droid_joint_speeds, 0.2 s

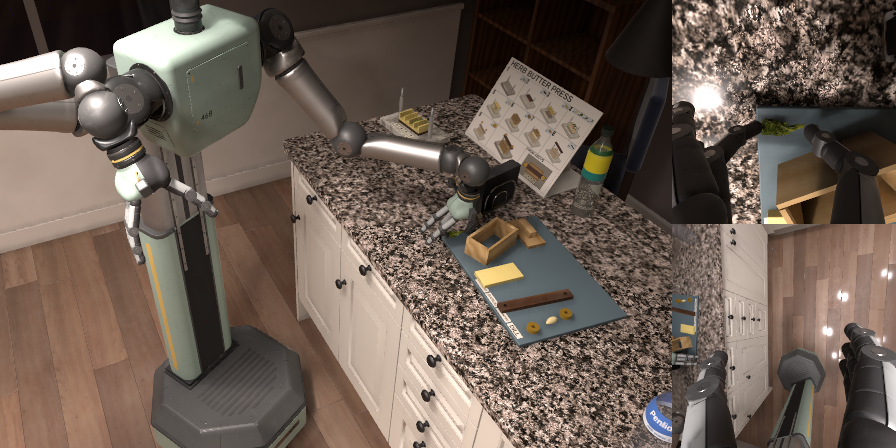R joints 40 114 -5 139 -75 26 -104, 381 -386 451, 43 8 -90, -38 -89 -26, 126, tips 0 -75 145, 23 74 147, 0 74 147, -23 74 147. L joints 34 11 14 61 -33 -103 -113, 605 392 38, -12 11 -99, 63 78 1, 47, tips 0 32 144, 23 -96 135, 0 -32 146, -23 -96 134. Torso joints 923. Base. Camera 1122 -934 1187, -45 63 -63, 81 58 1

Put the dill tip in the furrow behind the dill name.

[0.01, 0.00, -0.01, 0.01, 0.00, 0.00, 0.00, 0.00, 0.000, 0.000, 0.000, 0.000, 0.000, 0.000, 0.000, 0.000, 0.000, 0.000, 0.000, 0.000, -0.22, -0.18, 0.33, 0.76, -0.16, -0.21, -0.05, 0.75, 0.000, -0.005, 0.000, 0.000, 0.005, 0.005, 0.000, 0.000, 0.000, 0.000, 0.000, 0.000, 0.000, 0.000, 0.000, 0.00]
